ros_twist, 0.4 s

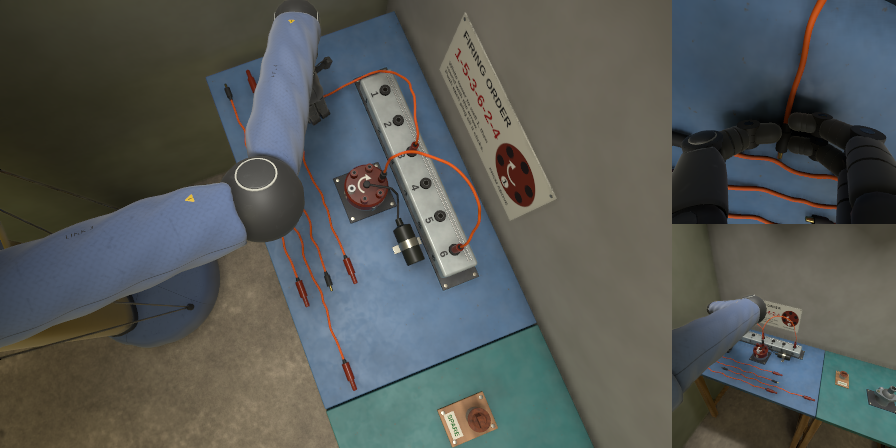R 838 36 0, -1 0 -100, 13 -99 0, 6, tips 0 -14 155, 15 14 157, -15 15 157. Base. Camera 651 -466 1121, 9 15 -98, 88 -48 0

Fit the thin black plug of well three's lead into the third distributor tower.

twist: {linear: {x: -0.001, y: -0.005, z: 0.069}, angular: {x: 0.02, y: -0.05, z: 0.04}}
gripper: {position: 0.000}
thumb: {thumb_x: 0.000, thumb_y: 0.009, thumb_z: -0.004}
index: {index_x: 0.000, index_y: -0.007, index_z: -0.002}
middle: {middle_x: 0.000, middle_y: -0.011, middle_z: -0.002}
cmd_vel: {linear: {x: 0.000, y: 0.000}, angular: {z: 0.000}}
